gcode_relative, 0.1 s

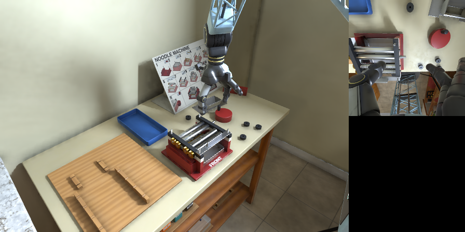R 633 -148 173, -6 1 -100, -24 -97 0, 106, tips 0 -67 176, 30 125 157, 0 62 178, -30 125 157. Base. Camera 275 586 697, 50 -64 -59, -80 -60 -3

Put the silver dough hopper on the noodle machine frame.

G91 G1 X13.4 Y-23.1 Z-5.3 A0.0 B0.0 C0.0 S104.3
